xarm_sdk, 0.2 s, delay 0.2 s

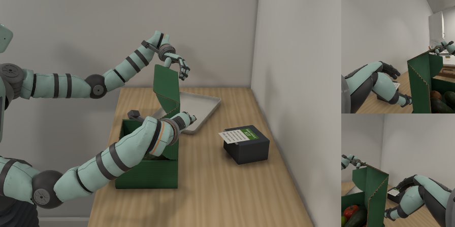R 684 -88 1091, -16 73 -66, 80 49 35, 56, tips 13 5 105, 18 74 105, 4 74 105. L 663 287 1090, -8 -75 -66, -84 41 -36, 56, tips 12 -5 105, 18 -73 106, 3 -74 105. Base. Camera 724 -1119 1627, -4 90 -43, 100 5 0
right.set_servo_cartesian([684.2, -87.6, 1090.6, 151.9, -41.6, 141.3])
right.set_gripper_position(592)
right.move_thumb(12.7, 5.0, 104.6)
right.move_index(17.6, 73.5, 105.1)
right.move_middle(3.7, 73.9, 105.4)
left.set_servo_cartesian([663.1, 287.0, 1090.1, -151.3, -41.2, -135.7])
left.set_gripper_position(592)
left.move_thumb(12.5, -4.9, 104.8)
left.move_index(17.7, -73.4, 105.6)
left.move_middle(3.3, -73.9, 105.2)
base.move(0.0, 0.0, 0.0)

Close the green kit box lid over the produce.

right.set_servo_cartesian([685.2, -86.4, 1091.9, 151.2, -40.1, 143.8])
right.set_gripper_position(598)
right.move_thumb(12.8, 4.6, 104.6)
right.move_index(17.7, 74.1, 105.6)
right.move_middle(3.7, 74.1, 105.4)
left.set_servo_cartesian([665.0, 285.9, 1091.2, -151.0, -40.0, -137.3])
left.set_gripper_position(596)
left.move_thumb(12.6, -4.6, 104.8)
left.move_index(17.7, -73.1, 105.8)
left.move_middle(3.3, -74.4, 105.4)
base.move(0.0, 0.1, 0.0)
